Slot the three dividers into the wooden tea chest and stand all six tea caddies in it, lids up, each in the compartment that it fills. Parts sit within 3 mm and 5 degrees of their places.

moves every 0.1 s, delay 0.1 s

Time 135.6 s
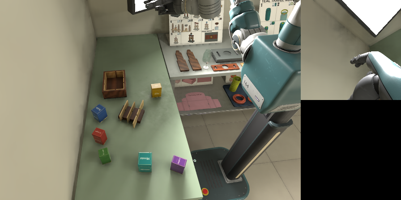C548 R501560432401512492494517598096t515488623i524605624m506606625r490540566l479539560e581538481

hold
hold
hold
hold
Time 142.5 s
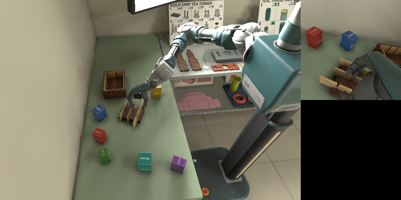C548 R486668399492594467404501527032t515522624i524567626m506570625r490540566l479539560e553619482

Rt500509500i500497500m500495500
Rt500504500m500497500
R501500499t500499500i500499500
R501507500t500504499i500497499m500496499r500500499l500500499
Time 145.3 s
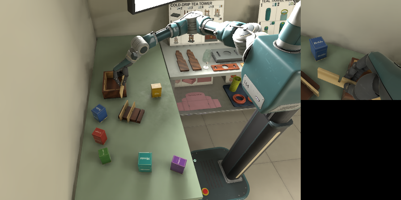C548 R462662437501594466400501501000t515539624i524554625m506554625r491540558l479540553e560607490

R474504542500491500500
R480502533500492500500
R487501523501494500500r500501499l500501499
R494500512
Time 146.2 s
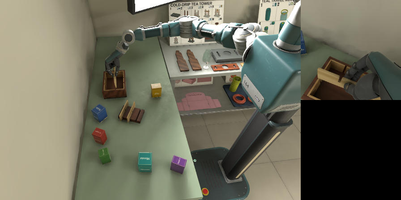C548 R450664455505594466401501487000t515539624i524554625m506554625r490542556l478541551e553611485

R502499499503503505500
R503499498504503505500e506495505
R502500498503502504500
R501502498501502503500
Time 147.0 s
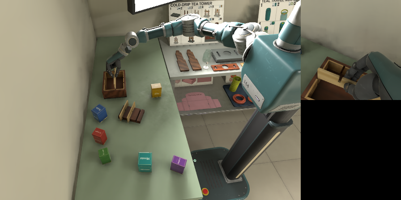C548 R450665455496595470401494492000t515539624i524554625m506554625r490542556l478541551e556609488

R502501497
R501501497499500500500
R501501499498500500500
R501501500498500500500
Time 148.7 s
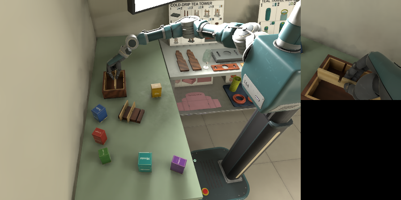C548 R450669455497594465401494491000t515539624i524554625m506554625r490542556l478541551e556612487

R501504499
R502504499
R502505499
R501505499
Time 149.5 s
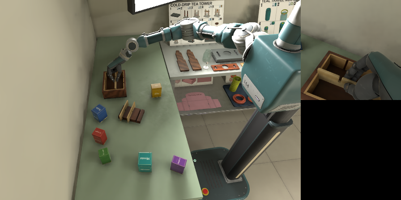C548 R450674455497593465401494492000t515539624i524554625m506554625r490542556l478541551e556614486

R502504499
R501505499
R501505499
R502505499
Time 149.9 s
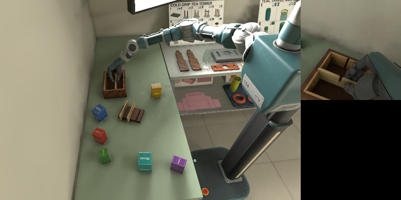C548 R450676455497593465401494492000t515539624i524554625m506554625r490542556l478541551e555615485

R502504499
R502504499
R501503499
hold
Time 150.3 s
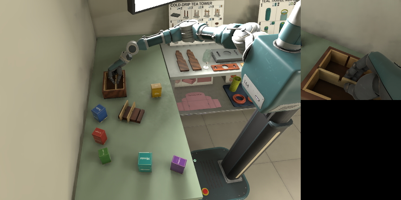C548 R450678455497593465401493492000t515539624i524554625m506554625r490542556l478541551e555616485

hold
Rt501507498i499496499m500497499r500501500
R502501499t500501500i500499500m500499500r500501500
Rt500499500i500501500m500501500r500499500
Rt500498500i500502500m500502500r500499500
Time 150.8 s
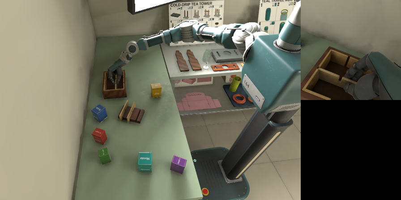C548 R450678455497593464401493492002t515538625i524554626m506555625r490542556l478541551e555616485

Rt500498500i500502500m500502500
Rt500497500i500503500m500503500
Rt500496500i500506500m500505500r500499502l500499502
Rr500499506l501498505
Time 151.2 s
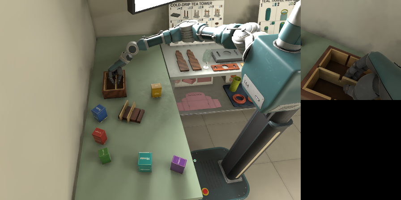C548 R450679455497594465401494492007t515535624i524557626m506558625r490541556l478541551e555616485

Rr500499505l500499504
Rt500499500
R501494498t500499500r500500502l500500502
R501485498r500500502
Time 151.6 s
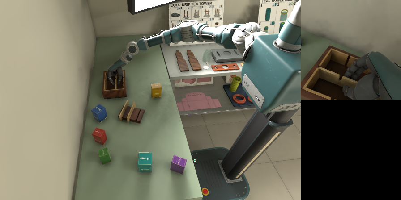C548 R450679455497594465401494492014t515533624i524562626m506561625r490540561l478540555e555616485

R501472497r500500502
R501458495501501500500r500500502l500500502
R505458483501504500500r500500502e505480509
R511475462500507499500r500500502e503485506
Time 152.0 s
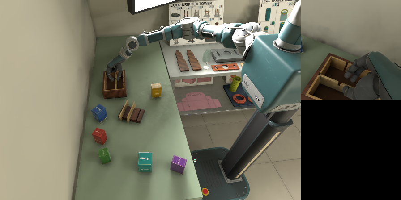C548 R450668454497594465401494492015t515532624i524562626m506561625r490540564l478539557e556612487

R517495446500510498500r500500502l501500501
R518504439500511498500
R518507438500511499500
R518508439500512499500l500500501
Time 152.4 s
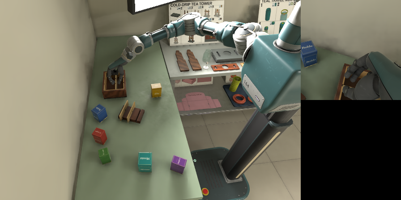C548 R457664432494594466400496506015t515532624i524562626m506561625r490540566l479539559e555610487

R517508441500512499500
R516507444500511498500
R514506451500509498500e481516479
R511505463500507499500e485511483
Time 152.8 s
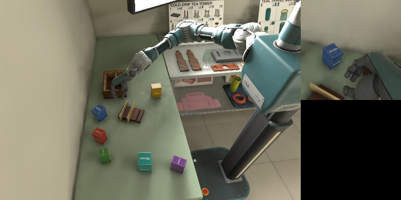C548 R463667409492594468402499522015t515532624i524562626m506561625r490540566l479539560e548617479

R508503477500505500500
hold
R502500497
hold
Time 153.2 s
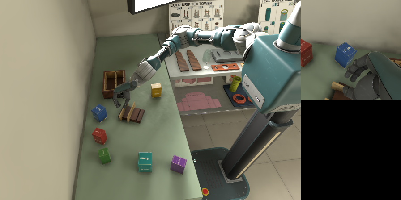C548 R466669401490594468404499528015t515532624i524562626m506561625r490540566l479539560e546619476

hold
hold
R501507500499499500500
R501515500499499499500
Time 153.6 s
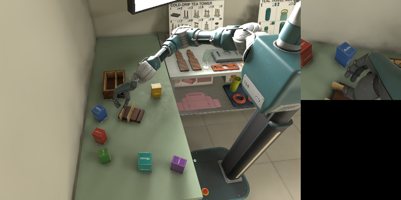C548 R466669400490594468404499527015t515532624i524562626m506561625r490540566l479539560e545620475

R501520501
R501519499
R502518499499500500500
R502516499t500503500i500496500m500497500
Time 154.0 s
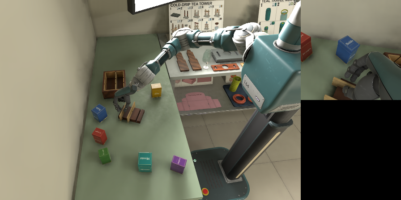C548 R466678401492594467404501527015t515532624i524562626m506561625r490540566l479539560e547623475

R501509500t500505500i500493500m500495500
Rt500505500
Rt500505500i500493499m501495500
Rt500505500i500494499m501495500
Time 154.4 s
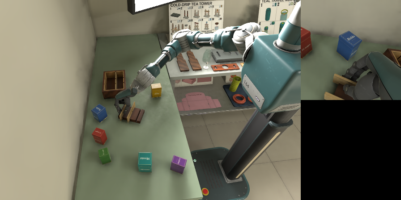C548 R466681401492594466404501527005t515536624i524556626m506557625r490540566l479539560e547624474

Rt500503500i500498500m500495500
R501498499t500503499i499498499m500499499
R501491499t501509497i498496498m499498498r500500498l500500499
R501481500t502513495i498494497m499495497r500500497l501500497
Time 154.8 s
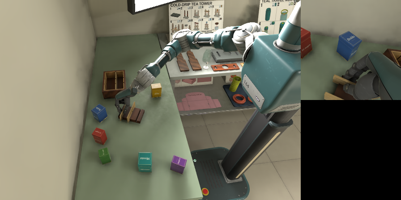C548 R466680401492594466404501527002t515537625i524554626m507555626r490540566l479539560e547624474

R499467505501503501500t502514495i498493498m499494497
R496459512501507500500r500500497e498482508
R491461523500514500500m500494497r500500497l500500498e498482507
R488470534500520500500i499492497l500500498e501487507
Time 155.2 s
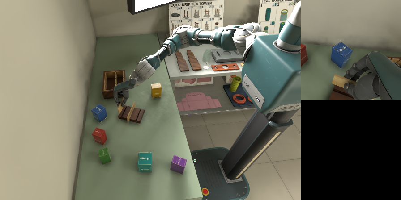C548 R464666404489594468406501533000t515539624i523554626m506555625r490540563l479539557e546620476

R486483540500523500500r500500497l500500498e501493504
R486493542500525500500r500500497l501501498e501497502
R485500542501525500500e499500499
R485502541501525500500r500501497l500501498e497501497
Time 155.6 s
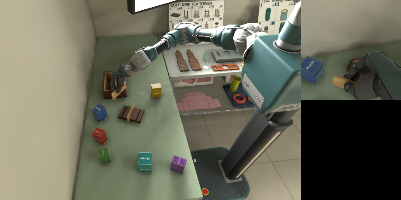C548 R457661424478594474425501566000t515539624i524553626m506555625r491540559l479540554e547616478

R485502541501525500500e495502495
R485502541501525500500e494502494
R486503541501525500500r499501499l500501498e492502492
R486502540501525500500
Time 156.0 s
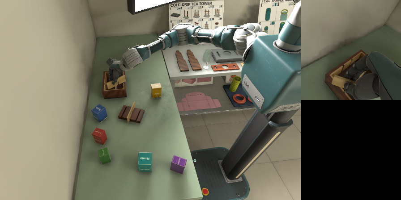C548 R451662439471594482449501586000t515539624i524553626m506555625r491541557l479541552e545616477

R486501539501524501500
R488501534501521501500r500502499
R491501527501517500500
R494501518500512500500
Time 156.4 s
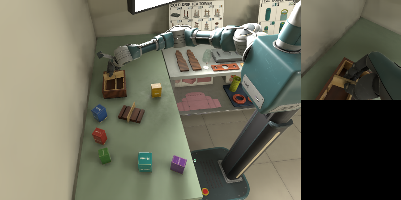C548 R444663455467594492479501598000t515539624i524553626m506555625r490542556l478542551e541617472

R497500509
hold
R501498500501500500500
R502499499
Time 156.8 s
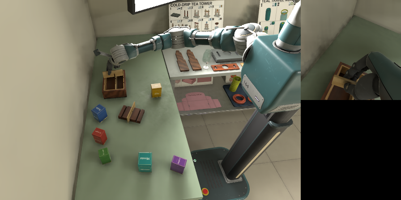C548 R443663459467594495487501599000t515539624i524553626m506555625r490543556l478542551e539617470

hold
hold
R501500499501503498500
R500502499503505496500
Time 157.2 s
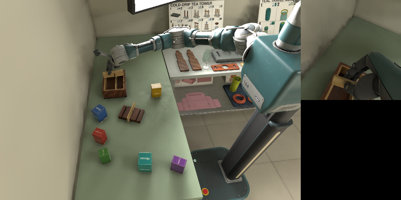C548 R443663459467594495487500599000t515539624i524553626m506555625r490543556l478542551e539617470

R500502498504506495500
R501503499503506495500
R501503499502504497500
R501504500501501499500
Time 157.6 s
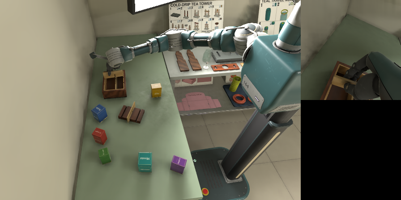C548 R443665459474596502496497600000t515539624i524553626m506555625r490543556l478542551e535618465

R501504499
R502504500
R500503499500499500500
hold
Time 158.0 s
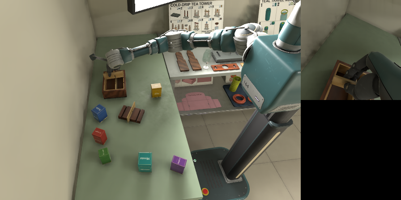C548 R443667459474596502495496600000t515539624i524553626m506555625r490543556l478542551e535619464

R501500499500500502500
R502500499499500504500
R503501499499501504500
R503501499500501503500
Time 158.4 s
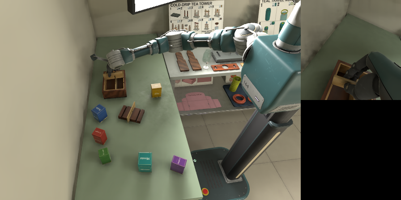C548 R443668459471596502495497600000t515539624i524553626m506555625r490543556l478542551e535619465

R502500498500501503500
R502500499500501503500
R502501500e501498502
R503502500500499501500
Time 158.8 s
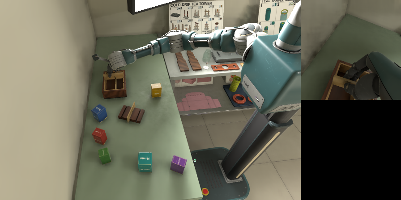C548 R443668459467594502497497600000t515539624i524553626m506555625r490543556l478542551e537620466

hold
hold
hold
R501500499
R501502499499500500500
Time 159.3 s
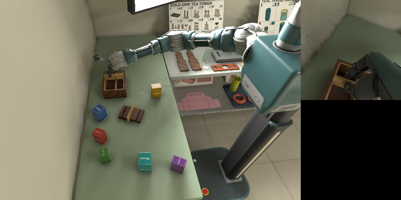C548 R443669459467594502496497600000t515539624i524553626m506555625r490543556l478542551e537619467

R501504499
R501505499
R502505499
R502505499
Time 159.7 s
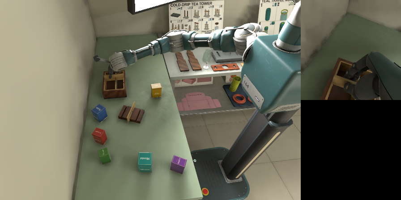C548 R443671459467594501496498600000t515539624i524553626m506555625r490543556l478542551e537620466

R502505499
R501505499
R501505499
R501505499
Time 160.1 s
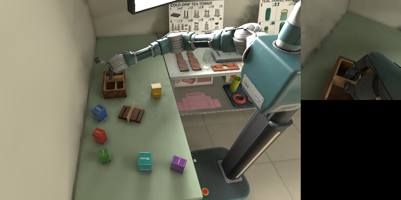C548 R443673459467594501496498600000t515539624i525553626m506555625r490543556l478542551e537621466

R501504499
R501504499
R502505499
R502505499
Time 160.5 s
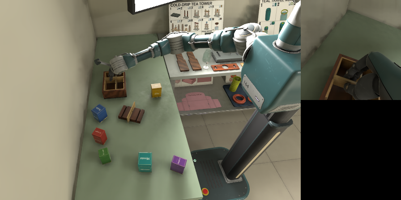C548 R443675459467594501496498600000t515539624i525553626m506555625r490543556l478542551e537622465

R502505499
R501505499
R501505499
R501505499
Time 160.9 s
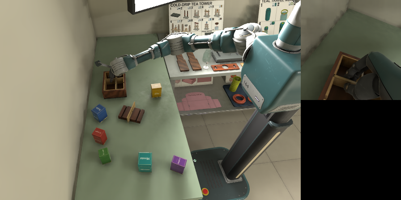C548 R443678459467594501496498600000t515539624i525553626m506555625r490543556l478542551e537623465

R502503499
hold
R501499499t502512496i497492497m499493497
hold
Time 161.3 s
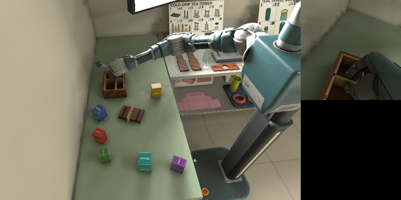C548 R443679459466594501496498600000t515539624i525553626m506555625r490543556l478542551e538623465

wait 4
Rt502508498i499495498m500496498
R502500499t500502500i500499500m500499500
Rt500499500i500501500m500501500
Rt500499500i500501500m500501500
Rt500498499i499502499m500502499
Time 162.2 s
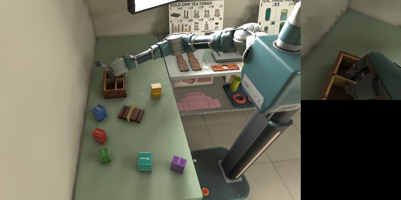C548 R443679459467594501496498600003t515537625i524555626m506556626r490543556l478542551e538623465

Rt500498500i500503500m500503500
Rt500494500i500508500m500506500r500499502l500499501
Rt500496500i500506500m500504500r500497503l501497503
Rt500497500r500499505l501498505
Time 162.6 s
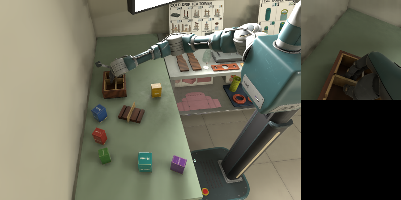C548 R443679459467594501496498600013t515533624i523561626m506561625r490542557l478541552e538624465

Rr500499503l500499504
R501496500r500501505l500500503
R501487500r500499505l500500503
R501474498r500499505
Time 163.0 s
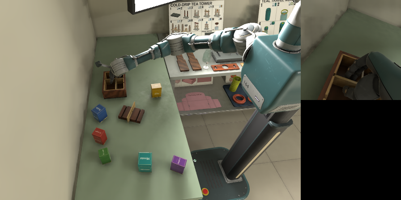C548 R443678459467594501496498600015t515532624i523562626m506561625r490541562l478539556e538623465

R503459495500498500500
R507454488500493500500l500500502
R514463475500485500500
R520479462500478500500e513491519
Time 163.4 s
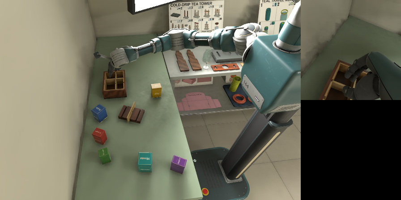C548 R445662456466594498489498599015t515532624i523562626m506561625r490540566l478539559e538619468

R524494456499474499500
R524504455499473499500
R524509454499473500500
R524508453499473500500
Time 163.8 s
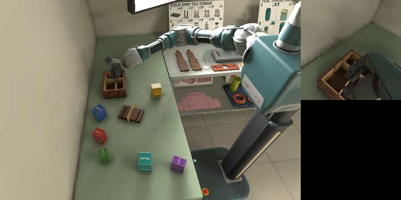C548 R455661438470594486454498589015t515532624i523562626m506561625r490540566l478539559e544617475

R525508454499473499500
R524508454499472499500e507499506
R524508454499472500500e506499505
R523508455499473500500e504501502
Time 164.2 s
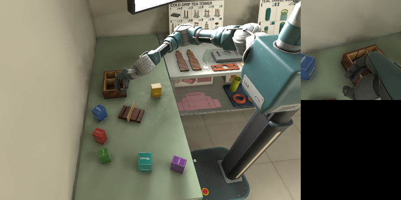C548 R466665416479594474420499561015t515532624i523562626m506561625r490540566l478539559e548618479

R523508456499475499500e501502500
R520507460499477499500
R515504469499482500500
R511503480500488500500
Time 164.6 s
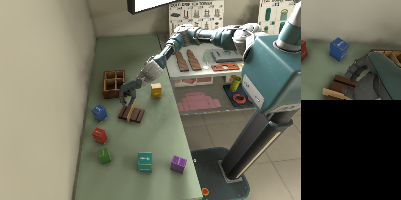C548 R474668400489594468405500532015t515532624i523562626m506561625r490540566l478539559e548619478

R506501491
hold
R501499499
hold
R501502499
R501510500
